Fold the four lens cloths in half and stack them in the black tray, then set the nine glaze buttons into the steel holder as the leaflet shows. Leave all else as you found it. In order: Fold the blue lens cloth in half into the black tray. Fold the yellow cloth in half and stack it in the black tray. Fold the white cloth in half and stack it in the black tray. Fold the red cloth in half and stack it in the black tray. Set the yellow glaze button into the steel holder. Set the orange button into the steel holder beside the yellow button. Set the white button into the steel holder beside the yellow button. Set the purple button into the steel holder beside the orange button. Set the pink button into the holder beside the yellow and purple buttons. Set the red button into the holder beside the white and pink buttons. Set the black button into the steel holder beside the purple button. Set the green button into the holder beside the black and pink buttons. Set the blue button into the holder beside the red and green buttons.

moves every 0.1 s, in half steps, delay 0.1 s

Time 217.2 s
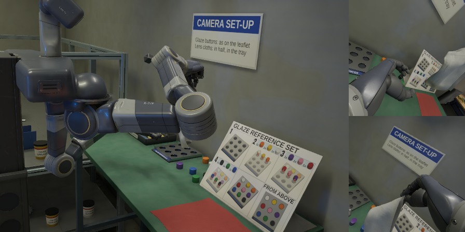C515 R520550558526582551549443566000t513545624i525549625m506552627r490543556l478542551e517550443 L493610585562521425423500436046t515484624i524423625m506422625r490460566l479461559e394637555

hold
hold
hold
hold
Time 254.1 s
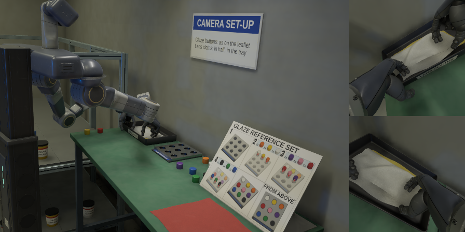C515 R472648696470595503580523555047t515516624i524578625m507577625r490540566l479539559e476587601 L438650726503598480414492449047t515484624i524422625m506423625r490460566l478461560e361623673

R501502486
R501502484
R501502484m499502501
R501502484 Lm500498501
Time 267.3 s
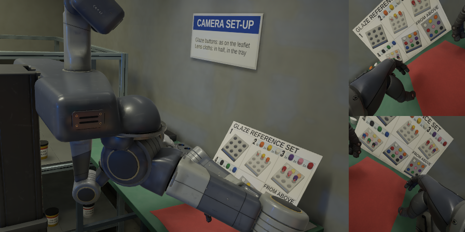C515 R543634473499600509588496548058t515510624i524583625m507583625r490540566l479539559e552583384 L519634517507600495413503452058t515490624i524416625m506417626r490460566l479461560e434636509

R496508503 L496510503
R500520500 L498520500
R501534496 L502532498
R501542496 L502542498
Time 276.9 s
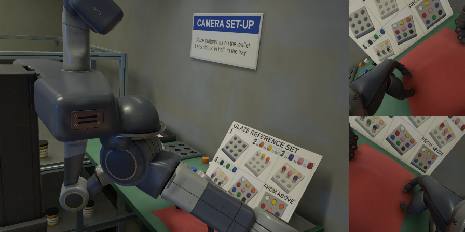C515 R545652473497600507588499548035t515524624i524562625m506587625r490540566l479539560e549591383 L520652518504600493412500452039t515482625i524441626m506415625r490460566l479461559e426637499

R496502499500500502500t500504500i500495500 L496504501t500498499i500506499
R493502497t500504500i500495500m500499500 L494502499500500498500i500505500
Rt500504500i500495500 Li500504500
R491502496t500504500i500495500m500499500 L493502497500498500500i500505499m500500501
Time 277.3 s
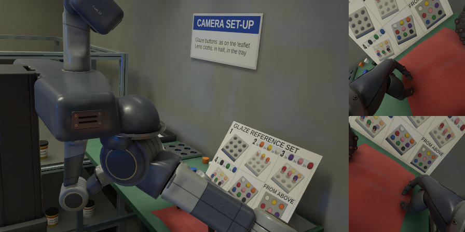C515 R545652473497600508588499548029t515528625i524555626m506588625r490540566l479539560e549591382 L520652518505600493412501452033t515479624i524448626m506414625r490460566l479461559e425637497

R491502496t500504500i500495500m500499500 L491502497t500499500i499502499m500501500
R491502496t500504500i500494499m500499500 L491502496t502483497i497507497m500509499r500500498l500500499
R491502496t499504500i500495499m500499500 L491502496t504466489i495513493m500519496r500500497l501500497
R491502496t499504500m500499500 L491502496t505458481i495518490m499525494
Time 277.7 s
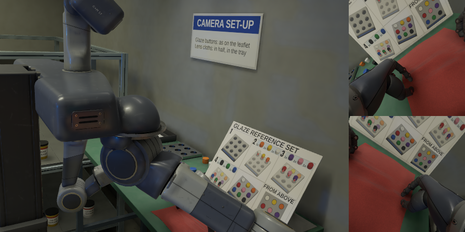C515 R544652473497600508588499548022t516532625i524550625m506590625r490540566l479539560e548591382 L519652518505600494413501451019t516470623i522455623m506417625r490460565l478461559e424637496

R491502496t499504500 L491500497t504468483i494517491m499520494r500500497l501499497
R491502496t500505500 L493498497t505475487i492516492m500512497r500500497l501500498
R491502496t500505499 L493498495t502522510i502493504m501492505r500500503l500500503
R491504496t500506499 Lt503510506i500498501m500498503
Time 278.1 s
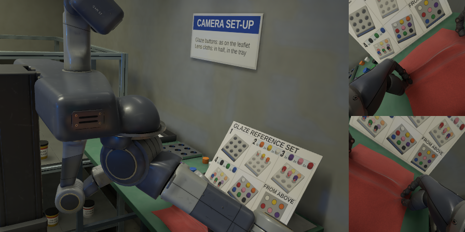C515 R543652472496600508588499548018t515536625i525549625m506590625r490540566l479539560e548591382 L517653517505600493413501451000t513449616i522458622m506437621r490460562l479460555e423637494

R491504496t500506499 L495500497t505490497i496509496m500508499r499499501l500500501
L493500497t508470483i494517490m499520492r500500497l500500497
R493502497t501505500 Lt503509505i502496502m500498502r500500501l500500501
R493502497t501506500 Lt504506503i500497501m500499501
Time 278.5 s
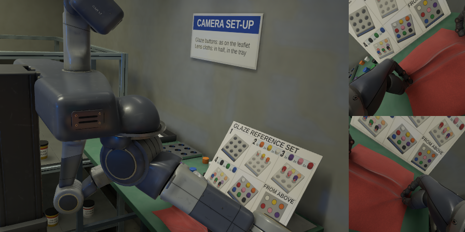C515 R542652471496600508588499548015t514539625i525549625m506590625r490540566l479539560e548592381 L517653516505600493413501451000t512451619i521460622m506439622r490460563l479461557e423637493

R493504497t501507499 L496500499t505489496i498506497m500508498r500499500l500500501
Rt501506499 Lt508471483i494515491m499517492r500500497l500500497
Rt502509497i497493498m500496500r500500499 Lt509469481i494515491m499517492l501500497
Rt504525488i494486494m500487499r500500497l500500498 Li494512492r500500497l501499497
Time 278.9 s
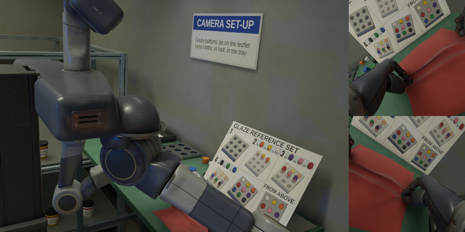C515 R541652471496600508588500548012t514543625i525550626m506590625r490540566l479539560e548592381 L516653516505600493413501451000t512450619i521461621m505440623r490460563l479461557e423637493

Rt507539476i492479489m499478496 Li495512493r500500497l501499498
Rt508537474i494477487m499478495r500500497l501500497 Lm501517492l500500498
Rt511531479m500487497r500500497 Lr500500497l500500498
R498500498500500498500t509524485i495485491r500500497l501501497 Ll500500498
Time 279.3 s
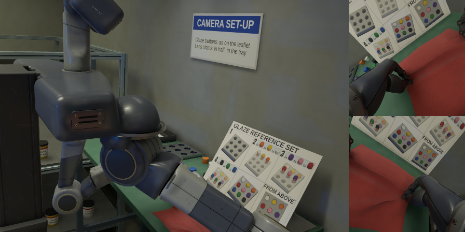C515 R541653471496600507588500548000t511562616i521540622m506575623r490540563l479539557e548592381 L516653516505600493413501451000t512450619i521460622m507440623r491460560l479460554e423637493

Rt509522486r500500497 Lt508472482r500499498l500499498
R498500500t509523485m500490497r500500497l500500498 Lr499499498
Rm500489497r500501497l500500498 Ll500499499
Rt509524485m500488497l500500498 Lr499499499l500499499
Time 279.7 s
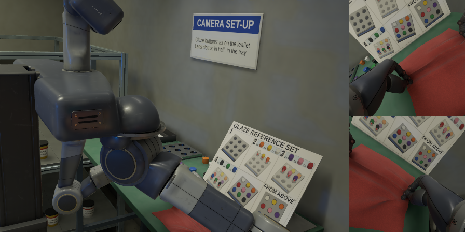C515 R541653471497600507588499548000t511563616i521541622m506575623r490540559l479540554e548592381 L516653516505600493413501451000t513450619i521460622m508440623r490459557l479459552e423637493

R498498500l500501498 L498498498r500498499
R498496500t510524484r499501498 L498496498
R500494500t510524483m500487496l500501499 L498494500
R498492500t510525482m500485495r499501499l500501499e506490501 L498490500
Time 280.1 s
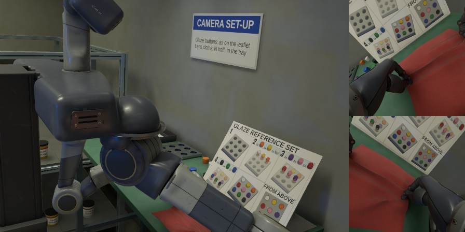C515 R541652471497600507588499548000t510563617i522542622m505576624r490541557l479541552e548592381 L516652516505600493413501451000t513450619i521460622m508440623r490457556l478458551e423637493

R498490498r500502499 L498488500
R498486498 L498486500
R498482500 L498484500
R498482500 L498482500
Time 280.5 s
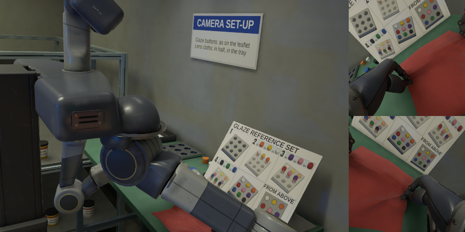C515 R541650471497600507588499548000t510563617i522541622m505575624r490543556l478542551e549590381 L516650516505600493413501451000t513450619i521460622m508440623r490457556l478458551e424637495

R498480500 L498480500
R498478500 L498478500
R498478500 L498480498
R498480498 L498480498
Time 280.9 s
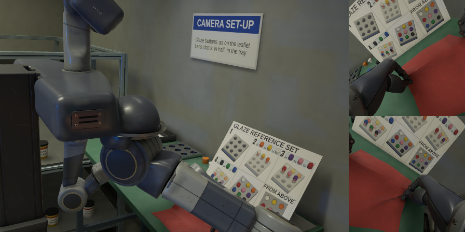C515 R541645471497600507588499548000t510563617i522541622m505575624r490543556l478542551e549588382 L516645516505600493413501451000t513450619i521460622m508440623r490457556l478458551e426637499

R498482498 L498482500
R498484500 L498484500
R498490500 L498488500
R498494500 L498494500
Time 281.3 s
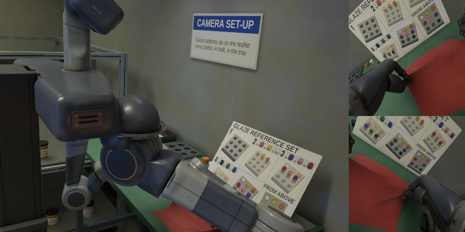C515 R541642471497600507588499548000t510563617i522541622m505575624r490543556l478542551e550587382 L516642516505600493413501451000t513450619i521460622m508440624r490457556l478458551e428637501

hold
hold
hold
R498492498e504490501 L498492498
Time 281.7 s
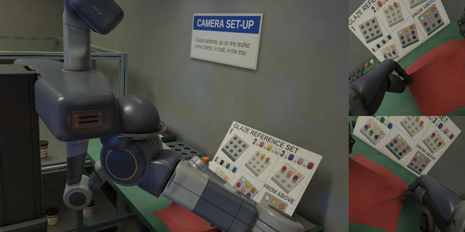C515 R541641471497600507588499548000t510563617i522541622m505575624r490543556l478542551e550587382 L516641516505600493413501451000t513450619i521460622m508440624r490457556l478458551e428637502

R498484500 L498484498502500498500
R498474500502500498500 L498474500
R498468500 L498468500502500498500
R498462500502500498500 L500462500502500498500
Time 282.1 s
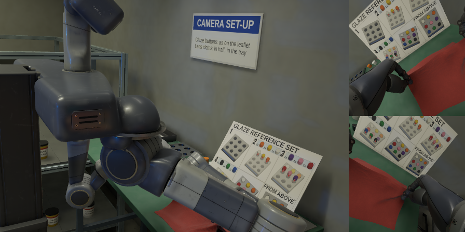C515 R541636471498600508588498548000t510563617i522541622m505575624r490543556l478542551e551585382 L516636516506600494413503451000t513450619i521460622m508440624r490457556l478458551e431637505

R498460502501500496500 L500458498502500498500
R501458504503500495500e507480507 L502456502503500495500
R503458504505500493500e507478505 L503458504505500493500
R507458505505500493500e506480501 L507458505505500493500
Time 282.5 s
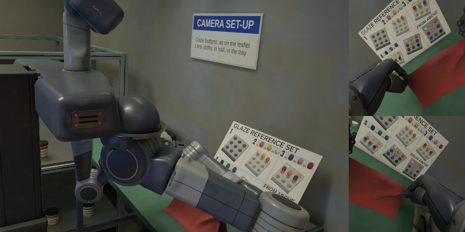C515 R542627472502599510588494548000t510563617i522541622m505575624r490543556l478542551e552581383 L517627517509600497413507451000t513450619i521460622m508440624r490457556l478458551e437635512

R509458506505500493500 L509458506505500493500
R512460510505500493500 L514460510505500493500
R516464511504500491500 L516462509504500491500
R518468511504500491500 L516466511504500491500
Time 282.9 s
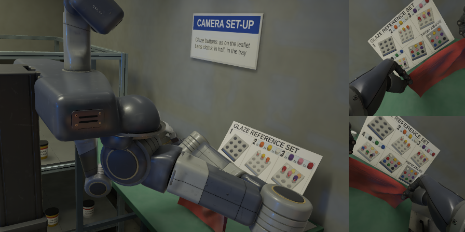C515 R545619474507599514587487548000t510563617i522541622m505575624r490543556l478542551e553578384 L521619518515599500413513452000t513450619i521460622m508440624r490457556l478458551e443632518

R518472511504500491500 L517470513504502491500e519486527
R521474514505500493500 L521474514504502491500m497518491
R526476518507500493500e502486502 L525476516505500493500
R528480517507500493500 L528478517505500493500
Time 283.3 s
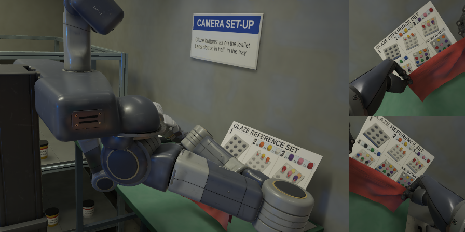C515 R551613477513598518586480547000t510563617i522541622m505575624r490543556l478542551e554575384 L526613522521598504414520453000t512449619i521461621m505440624r490457556l478458551e448630523

R525482516505500493500 L526482518504500491500
R519488513503500493500 L519488513
R512492508 L512492508503498495500
R505496503502500498500 L505494503
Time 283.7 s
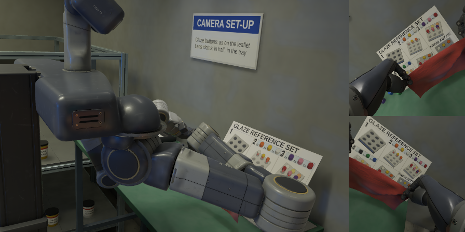C515 R556611480517597520585476547000t510563617i522541622m505575624r490543556l478542551e554574385 L531610525525597506415525453000t512449619i521461621m505440624r490457556l478458551e450628525

hold
hold
hold
hold
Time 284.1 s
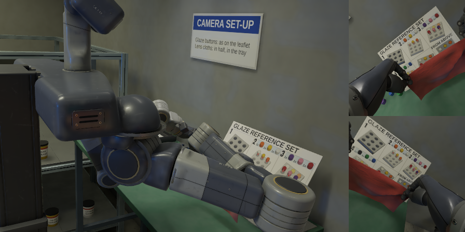C515 R556611480517596520585475547000t510563617i522541622m505575624r490543556l478542551e554574385 L531610525525597507415525453000t512449619i521461621m505440624r490457556l478458551e450628525

hold
hold
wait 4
B500502500
B501506501
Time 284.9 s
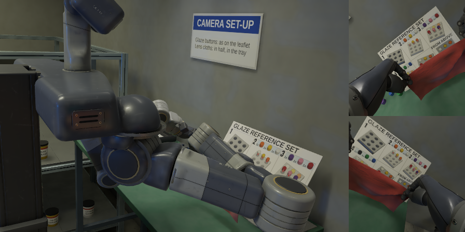C515 R556611480517596520585475547000t510564617i522541622m505575624r490543556l478542551e554574385 L531610525525597507415525453000t512449619i521461621m505440624r490457556l478458551e450628525

B503513503
B504521504
B506528506
B507534507
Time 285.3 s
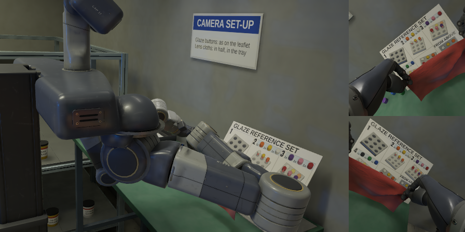C515 R553611487517596521585475547000t510564617i522541622m505575624r490543556l478542551e552574395 L528610532525597507416525452000t512449619i521461621m505440624r490457556l478458551e446628533

R496498503 B508540508
B509546509
B510552511
B510556512
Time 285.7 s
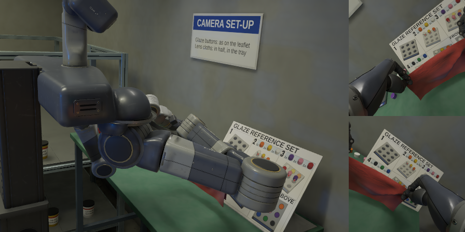C515 R545611508516596521583475549000t510564617i522541622m505575624r490543556l478542551e546574416 L519610552525597508417525450000t512449619i521461621m505440624r490457556l478458551e436628552

B511560512
Rt510525483 B512563513
B513566513
B513569514
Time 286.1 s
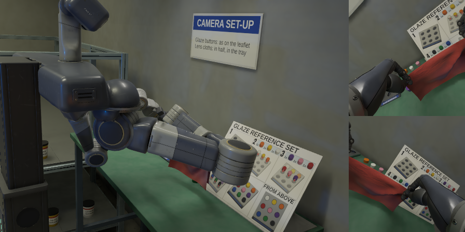C515 R533611538515596522581475553000t510564617i522542622m505576624r490543556l478542551e537574447 L505610581525597509419525447000t512449619i521461621m505440624r490457556l478458551e422628578

B513570514
B513570514
B514570514
B513570514
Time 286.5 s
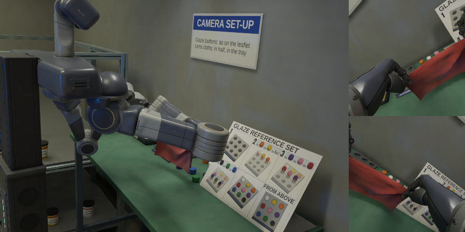C515 R517611571515596522579475556000t510564617i522542622m505576624r490543556l478542551e525574480 L487610613524597510421525444000t512449619i521461621m505440623r490457556l478458551e404628606

B513568514
B512566514
B512563513
B511559512
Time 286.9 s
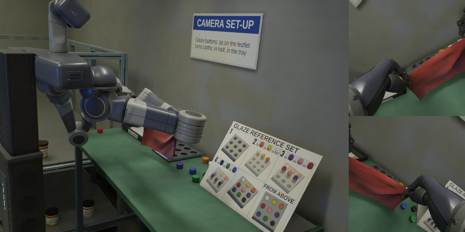C515 R500611603514596523577475559000t510564617i522542622m505576624r490543556l478542551e513574511 L469610643524597510424525440000t512449619i521461621m505440623r490457556l478458551e387628632

B511555511
B510550510
B509545509
B507539508
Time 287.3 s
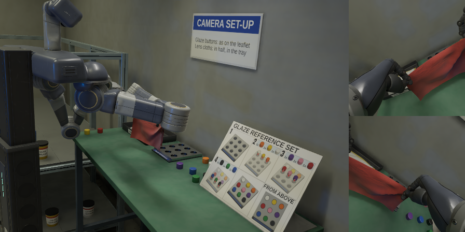C515 R486611627513596523575475562000t510564617i522542622m505576624r490543556l478542551e502574535 L454610666524597511426525438000t512449619i521461621m505440623r490457556l478458551e373628652

B506533507
B505526505
B504519504
B503512503
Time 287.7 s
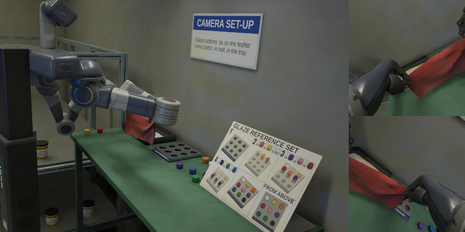C515 R478611641513596523573475563000t510564617i522542622m505576624r490543556l478542551e496574547 L444610679524597512427525436000t512449619i521461621m505440623r490457556l478458551e365628662

hold
hold
hold
hold
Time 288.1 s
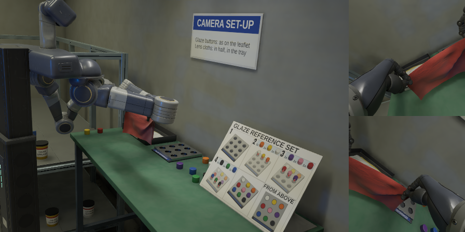C515 R477611642512596523573475564000t510564617i522542622m505576624r490543556l478542551e496574549 L443610681523597512427525436000t512449619i521461621m505440623r490457556l478458551e364628663

hold
hold
hold
hold
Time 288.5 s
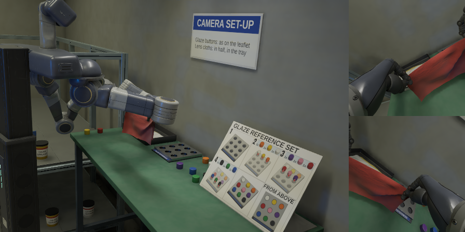C515 R477611642512596523573475564000t510564617i522542622m505576624r490543556l478542551e496574548 L443610681523597512427525436000t512449619i521461621m505440623r490457556l478458551e364628663

hold
hold
hold
hold
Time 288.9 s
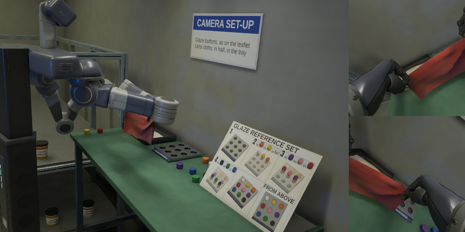C515 R477611642512596523573475564000t510564617i522542622m505576624r490543556l478542551e496574548 L444610681523597512427525436000t512449619i521461621m505440623r490457556l478458551e364628663

hold
hold
hold
hold
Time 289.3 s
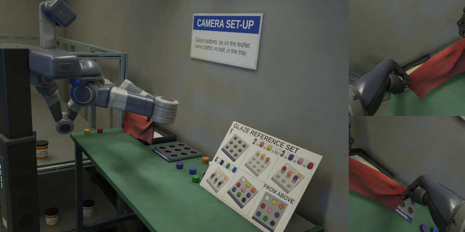C515 R477611642512596523573475564000t510564617i522542622m505576624r490543556l478542551e496574548 L444610681523597512427525436000t512449619i521461621m505440624r490457556l478458551e364628663

hold
hold
R496498509500502500500 L497498509500502500500
R493498519502504498500 L500498522
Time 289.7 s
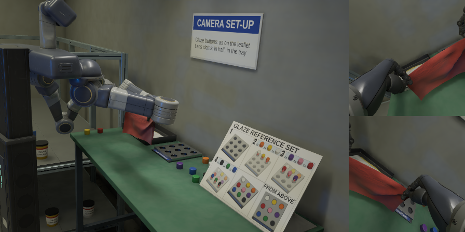C515 R477611643512596523574475563000t510564617i522542622m505576624r490543556l478542551e496574550 L444610681523597512427525437000t512449619i521461621m505440624r490457556l478458551e364628664

R492498534502504498500 L501498538502504498500
R492498546502506498500 L501498551502508498500
R493496552502508498500 L504498558502508498500
R494496556502510498500e494492570 L507498562503508495500
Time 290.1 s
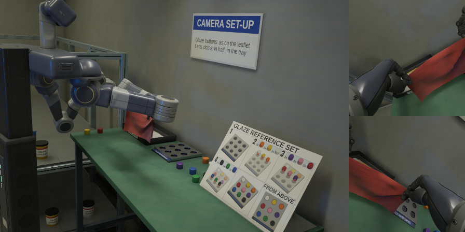C515 R476610652515596524576473560000t510564617i522542622m505576624r490543556l478542551e496575562 L445610692525596511424526440000t512449619i521461621m505440624r490457556l478458551e362627666

R498498555503510495500 L507498562503508495500
R500498555503508495500 L509498561504508497500
R501500553504508497500 L511498559504508497500
R504498554504506497500 L513498559503508495500
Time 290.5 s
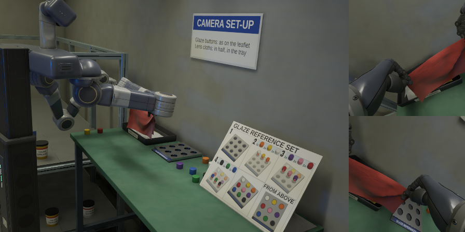C515 R476610665519595524579471554000t510564617i522542622m505576624r490543556l478542551e493574575 L447609706527595512421529446000t512449619i521461621m505440624r490457556l478458551e361625670

R506500554503506495500 L515498560503506495500
R508500555503506495500e482494548 L517498560503504495500
R510502557503504495500e482490546 L517500560503504495500
R512500555503504495500 L519500560503506495500
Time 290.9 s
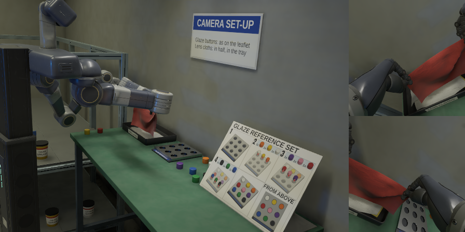C515 R479611678523594525580467550000t510564617i522542622m505576624r490543556l478542551e489573586 L451610719531594512420532450000t512449619i521461621m505440624r490457556l478458551e362621675

R514502552503504495500 L521500559503506495500
R518502552505506495500 L523500557505504493500
R523502549505506495500 L526502552505504493500
R526504544503504495500e481498530 L529502550503504495500
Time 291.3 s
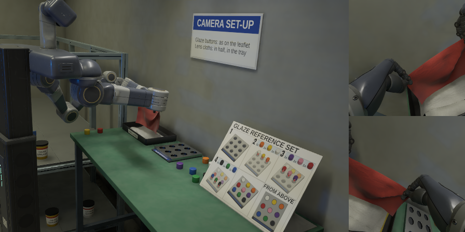C515 R483611690527593526581464546000t510564617i522542622m505576624r490543556l478542551e485574594 L457610732535593513419537454000t512449619i521461621m505440624r490457556l478458551e364617680

R530506541503502495500e483496528 L533504549503504495500
R534508541505502495500e484500523 L537506546505502495500
R535512538505502495500 L540510543505502493500
R537516534505502495500 L544514539505502493500
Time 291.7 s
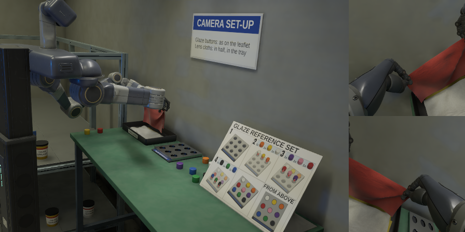C515 R490614699530591528581460543000t510564617i522542622m505576624r490543556l478542551e481574599 L465612743538591514419540457000t512449619i521461621m505440624r490457556l478458551e369611684

R533522526505502495500 L538522532
R528526517503500495500 L532526521503500495500
R520524509501500496500 L522524510503500495500
R511520502502500498500 L513522504
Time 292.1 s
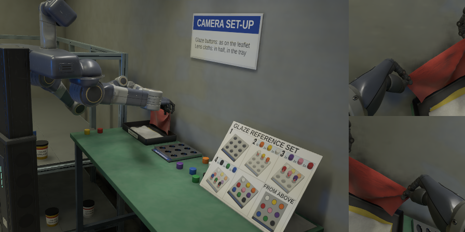C515 R497619704533590529580457542000t510564617i522542622m505576624r490543556l478542551e479577602 L473617749541590515420543458000t512449619i521461621m505440624r490457556l478458551e373608685

R502510500 L506512499502500498500
hold
hold
hold
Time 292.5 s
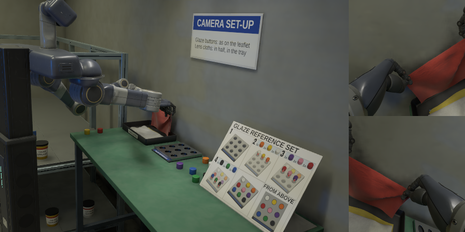C515 R497620705534589530580456542000t510564617i522542622m505576624r490543556l478542551e478578602 L473619750542589516421544458000t512449619i521461621m505440624r490457556l478458551e374608684

hold
hold
R501498496
L501496496
hold
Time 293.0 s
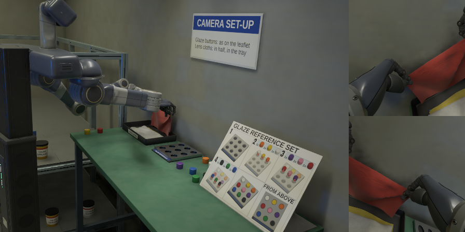C515 R498620705534589530580456542000t510564617i522542622m505576624r490543556l478542551e479578601 L473619750542589516421544458000t512449619i521461621m505440624r490457556l478458551e374608684

hold
hold
hold
hold
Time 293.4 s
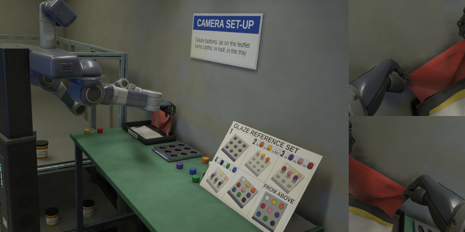C515 R498620705534589530580456542000t510564617i522542622m505576624r490543556l478542551e479578601 L474619750542589516421544458000t512449619i521461621m505440624r490457556l478458551e374608684

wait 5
R497498494 L497498494
R495496493 L495498493
R492496491 L490496490
R490496488 L488496488
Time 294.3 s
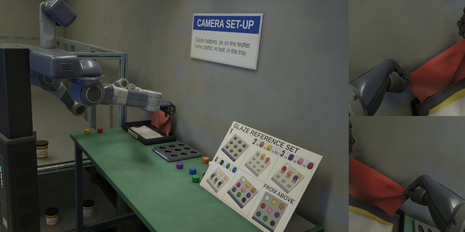C515 R497620704534589530580456542000t510564617i522542622m505576624r490543556l478542551e479578601 L473619749542589516421544458000t512449619i521461621m505440624r490457556l478458551e373609684

R487498486e504496497 L487498486e488506500
R485500486 L485498486
R486500488 L484498489
R484502489 L486500488
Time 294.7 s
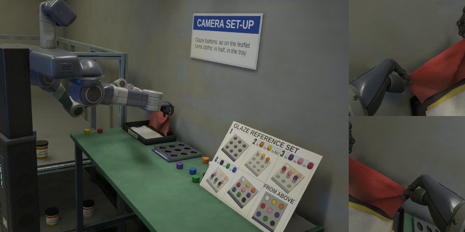C515 R494620702534589530580456542000t510564617i522542622m505576624r490543556l478542551e480578600 L470619747542589516421545458000t512449619i521461621m505440624r490457556l478458551e370611683

R486504488 L486504488
R486506488 L486506488
R486508490 L486506490
R488508490 L488508490
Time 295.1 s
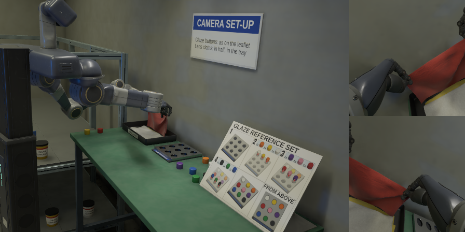C515 R491621700534589530580456542000t510564617i522542622m505576624r490543556l478542551e480579599 L467620745542589516421545458000t512449619i521461621m505440624r490457556l478458551e368614681

R490510492 L490510492
R493514493 L493514493
R493516495 L493516495
R495516495 L495514495
